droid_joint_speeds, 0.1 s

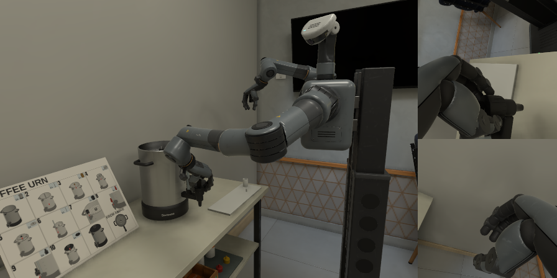R joints 113 128 -90 135 -97 83 -121, 400 -338 397, 1 -1 -100, 87 -50 1, 30, tips 16 23 124, 26 70 125, 6 70 125, -13 40 66. L joints 35 70 -41 103 119 -76 -121, 495 218 134, 30 -34 -89, 76 65 1, 30, tips 17 -23 123, 26 -70 124, 6 -69 125, -13 -41 58. Torso joints 672. Base. Camera 116 1163 539, 33 -92 -20, -94 -33 -3

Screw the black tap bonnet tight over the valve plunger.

[0.01, 0.00, 0.01, 0.00, 0.01, 0.01, -0.01, 0.68, 0.000, 0.000, 0.000, 0.000, 0.000, 0.000, 0.000, 0.000, 0.000, 0.000, 0.000, 0.000, 0.47, -0.31, -0.31, -0.47, -0.03, -0.79, -0.75, 0.84, 0.000, 0.000, 0.000, 0.000, 0.000, 0.000, 0.000, 0.000, 0.000, 0.000, 0.000, 0.000, -0.005, 0.000, 0.000, 0.00]
